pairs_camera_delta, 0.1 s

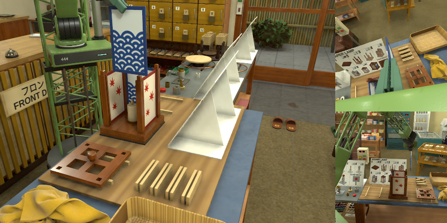R -117 -287 831, 65 75 -8, -48 33 -81, 3. Base. Camera 566, 1 -90 -43

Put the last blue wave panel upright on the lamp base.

position x=-28 y=-23 z=+31 rotation rx=+2.1 ry=-5.3 rz=-2.3 grip=-3 | base forward=+0 left=+0 turn_left=+0.0
